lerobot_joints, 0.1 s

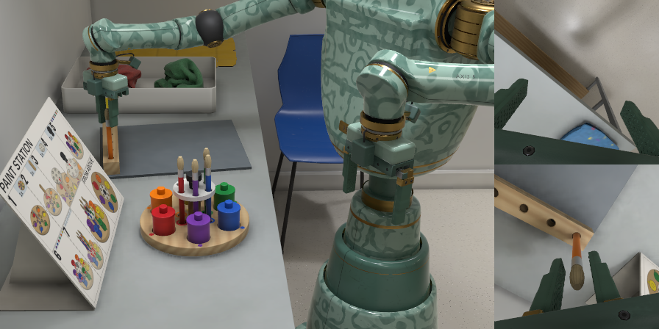R joints 56 41 -35 60 92 -118 23, 547 -440 149, 1 1 -100, -35 94 0, 29. L joints 97 73 -93 113 125 -108 74, 410 370 272, 1 0 -100, 0 100 0, 110. Torso joints 397. Base. Camera 1136 1109 843, -49 -75 -45, -84 54 1
{"right_j1.pos": 55.8, "right_j2.pos": 40.9, "right_j3.pos": -35.1, "right_j4.pos": 60.2, "right_j5.pos": 92.4, "right_j6.pos": -118.2, "right_j7.pos": 22.5, "right_grip.pos": 27, "left_j1.pos": 97.3, "left_j2.pos": 73.0, "left_j3.pos": -92.9, "left_j4.pos": 112.7, "left_j5.pos": 125.1, "left_j6.pos": -108.1, "left_j7.pos": 74.2, "left_grip.pos": 100, "t1.pos": 397.5, "forward.pos": 0.0, "left.pos": 0.0, "turn_left.pos": 0.0}

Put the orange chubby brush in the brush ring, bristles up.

{"right_j1.pos": 55.5, "right_j2.pos": 41.0, "right_j3.pos": -35.1, "right_j4.pos": 60.7, "right_j5.pos": 92.3, "right_j6.pos": -118.1, "right_j7.pos": 22.7, "right_grip.pos": 27, "left_j1.pos": 97.3, "left_j2.pos": 73.0, "left_j3.pos": -92.9, "left_j4.pos": 112.7, "left_j5.pos": 125.1, "left_j6.pos": -108.1, "left_j7.pos": 74.2, "left_grip.pos": 100, "t1.pos": 397.6, "forward.pos": 0.1, "left.pos": -0.1, "turn_left.pos": 0.0}
